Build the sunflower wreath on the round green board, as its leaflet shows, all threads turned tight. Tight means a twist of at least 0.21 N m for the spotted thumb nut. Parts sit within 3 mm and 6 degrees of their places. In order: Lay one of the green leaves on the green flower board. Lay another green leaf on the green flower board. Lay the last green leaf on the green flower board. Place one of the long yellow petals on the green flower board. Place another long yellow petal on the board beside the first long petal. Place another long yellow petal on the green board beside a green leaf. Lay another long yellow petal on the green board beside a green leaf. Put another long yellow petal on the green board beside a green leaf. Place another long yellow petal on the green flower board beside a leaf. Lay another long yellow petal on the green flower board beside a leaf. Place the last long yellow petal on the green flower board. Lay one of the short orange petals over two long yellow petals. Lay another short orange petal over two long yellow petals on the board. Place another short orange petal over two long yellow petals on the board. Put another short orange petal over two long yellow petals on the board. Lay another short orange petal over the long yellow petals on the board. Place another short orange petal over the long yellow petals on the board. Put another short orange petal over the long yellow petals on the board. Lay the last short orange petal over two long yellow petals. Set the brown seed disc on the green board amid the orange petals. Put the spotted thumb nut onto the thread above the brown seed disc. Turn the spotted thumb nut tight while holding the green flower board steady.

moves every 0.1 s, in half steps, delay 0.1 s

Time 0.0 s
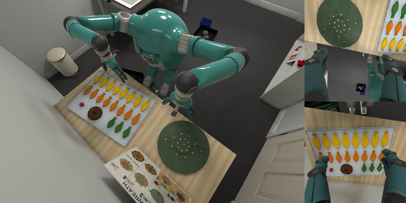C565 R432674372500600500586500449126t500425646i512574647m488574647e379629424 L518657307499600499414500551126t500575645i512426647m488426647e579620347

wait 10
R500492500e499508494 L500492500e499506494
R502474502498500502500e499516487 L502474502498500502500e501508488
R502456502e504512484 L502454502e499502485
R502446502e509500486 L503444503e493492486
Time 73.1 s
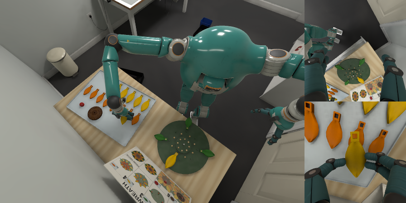C565 R443721317500600500598500482040t500471629i512528630m488528630e441631385 L614665288500600500513500401126t500575645i512426647m488426647e687614304

R602500396498490500500
R607504399500490500500
R611502400500488500500
R613500403500488500500
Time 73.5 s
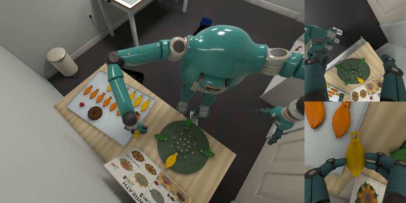C565 R465721294500600500599500489040t500471629i512528630m488528630e444639362 L614665288500600500513500401126t500575645i512426647m488426647e687613304

R614500407498490500500
R615500411498490500500e565520396
R619500412500490500500
R618502414500490500500
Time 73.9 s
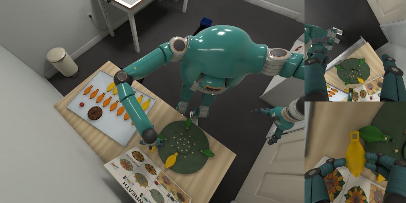C565 R490721274500600500600500498040t500471629i512528630m488528630e456645339 L614665288500600500513500401126t500575645i512426647m488426647e687613304

R620506415498490500500
R619516419498490500500
R607520428498490500500
R592522439498492500500
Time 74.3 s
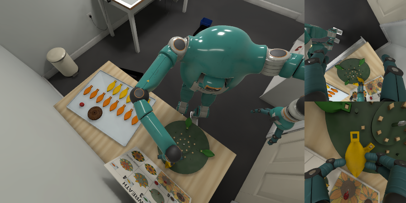C565 R515723256500600500600500505040t500471629i512528630m488528630e477650319 L615665288500600500513500401126t500575645i512426647m488426647e687613304

R566520456
R544518471
R520514486
R507510495
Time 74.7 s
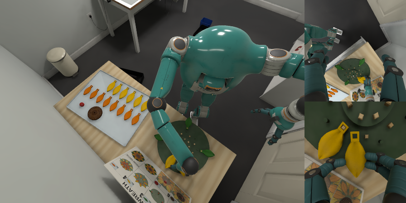C565 R531727246500600500600500508040t500471629i512528630m488528630e495654311 L615665288500600500513500401126t500575645i512426647m488426647e687613304

R500506500
hold
hold
hold
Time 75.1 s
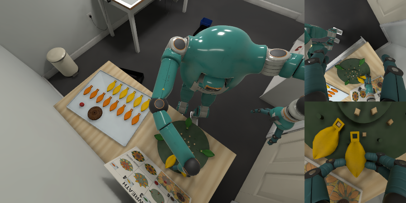C565 R532728246500600499600500508040t500471629i512528630m488528630e496655311 L615665288500600500513500401126t500575645i512426647m488426647e687613304

hold
R512500503498498500500
R524502503496498501500
R526502504494498501500
R520502503494498499500
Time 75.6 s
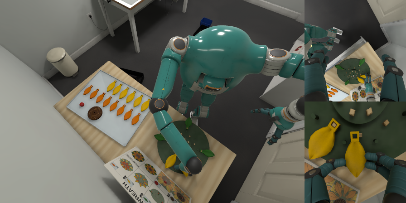C565 R535729246500600497600500509040t500471629i512528630m488528630e496655311 L614665288500600500513500401126t500575645i512426647m488426647e687613304

R508506500
R502510498
R502510500
R502508502
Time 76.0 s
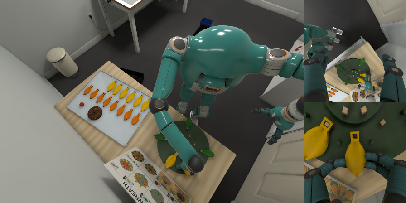C565 R537730246501600495599500510040t500471629i512528630m488528631e496656311 L614665288500600500513500401126t500575645i512426647m488426647e687613304

R500506502
R498504500
R498504500
R500506500
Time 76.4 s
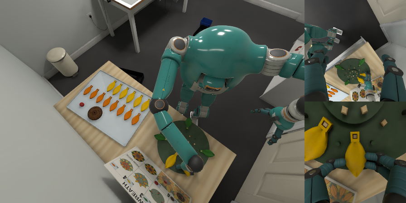C565 R537731246501600495599500510040t500471629i512528630m488528631e497656311 L615665288500600500513500401126t500575645i512426647m488426647e687613304

hold
hold
hold
Rt500501500i500499500m500498499
Rt500501500i500499500m500499500
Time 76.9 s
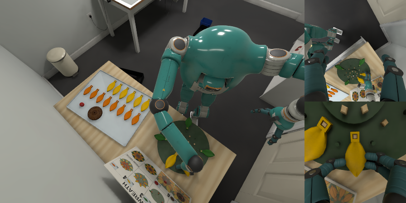C565 R537732246501600495599500510040t500471629i512528630m488528631e497657311 L615665288500600500513500401126t500575645i512426647m488426647e687613304

R500498500t500498500i500502500m500502500
Rt500497500i500503500m500503500
Rt500496501i500504501m500504501
hold
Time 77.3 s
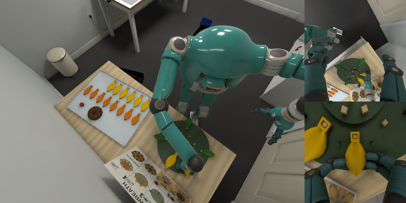C565 R537732246501600495599500510045t500468630i512530631m488531631e497657311 L614665288500600500513500401126t500575645i512426647m488426647e687613304

hold
Rt500499500m500501500
Ri500501500
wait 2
R500488498506500501500t500499501i500501501
R500474500510500502500
R494458509
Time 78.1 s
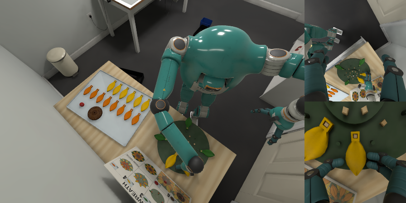C565 R537731246500600497599500510049t500466630i512533632m488533632e498656310 L614665288500600500513500401126t500575645i512426647m488426647e687613304

R479452522
R454454547500504500500
R433466571502508498500
R416484589502510498500
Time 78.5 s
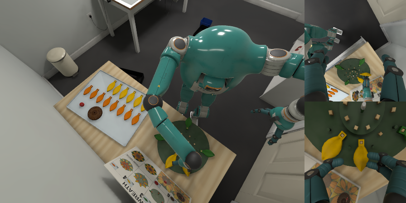C565 R530720253499600499600501508050t500466631i512533632m488533632e490651313 L615665288500600500513500401126t500575645i512426647m488426647e687613304

R408494598502512500500
R405500601502512500500e393476584
R407500602500514500500
R406502604502514500500
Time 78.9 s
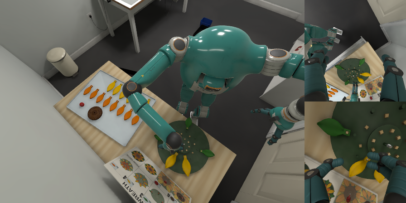C565 R511719274500600499600500500050t500466631i512533632m488533632e465646328 L614665288500600500513500401126t500575645i512426647m488426647e687613304

R405498601502512498500
R405500601502512498500
R407500600502512500500
R407500600502514500500
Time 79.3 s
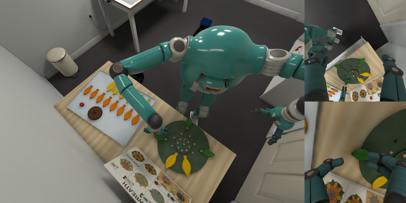C565 R490719296500600500600500490050t500466631i512533632m488533632e448641351 L614665288500600500513500401126t500575645i512426647m488426647e687613304

R405500599500514500500
R405500601500512500500
R407500602502512500500
R407500600502512500500
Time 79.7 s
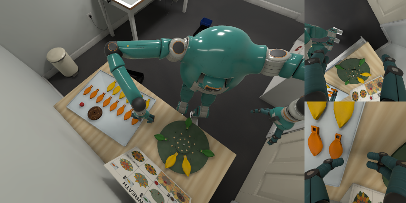C565 R470719317500600499598500481050t500466631i512533632m488533632e441632377 L614665288500600500513500401126t500575645i512426647m488426647e687613304

R405500599502514500500
R405498599500514500500
R405498599500512500500
R405500601500512500500e530460575
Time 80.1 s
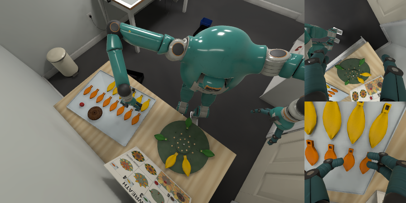C565 R450719339500600500596500471050t500466631i512533632m488533632e444621399 L615665288500600500513500401126t500575645i512426647m488426647e687613304

R407500600500512500500
R407498600500514500500
R407502602502514502500
R405508601502512502500
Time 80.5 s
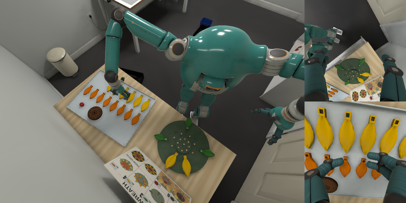C565 R430719360501600500592499462050t500466631i512533632m488533632e451613413 L615665288500600500513500401126t500575645i512426647m488426647e687613304

R410514598502512500500e506502518
R418518588500510500500e499512512
R430520574500508502500
R448520556
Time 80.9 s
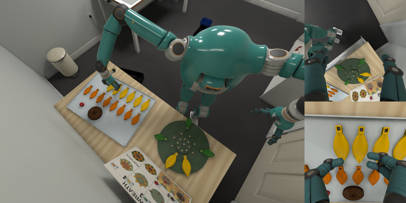C565 R411722380500600500589499454050t500466631i512533632m488533632e453613417 L614665288500600500513500401126t500575645i512426647m488426647e687613304

R467518536
R484514517
R495510505
hold
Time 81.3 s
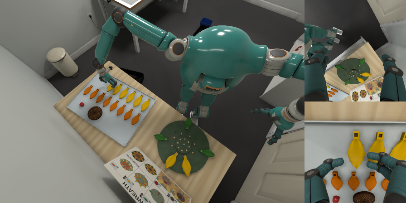C565 R405726387500600500588500453050t500466631i512533632m488533632e451615416 L614665288500600500513500401126t500575645i512426647m488426647e687613304

hold
hold
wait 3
R500510500500504500500
R500522502500506500500
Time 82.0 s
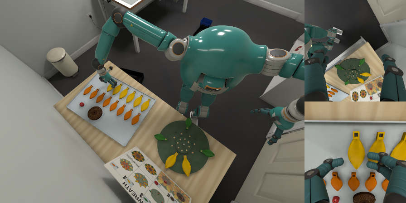C565 R405726386500600500588500453050t500466631i512533632m488533632e451615416 L615665288500600500513500401126t500575645i512426647m488426647e687613304

R500526502
R500524500500502500500
R498516502
R493508505
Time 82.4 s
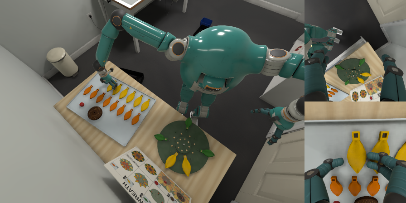C565 R405731387500600500587500450050t500466631i512533632m488533632e449617413 L614665288500600500513500401126t500575645i512426647m488426647e687613304

R486502507
R484500509
R486500507
R493500503
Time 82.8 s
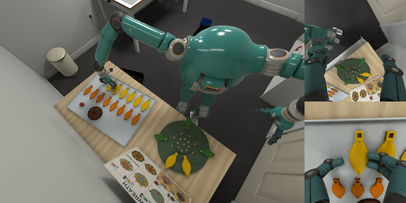C565 R402732388500600500587500450050t500466631i512533632m488533632e448618412 L615665288500600500513500401126t500575645i512426647m488426647e687613304

R502498498500506500500
R509498496500510500500
R509498496500508500500
hold
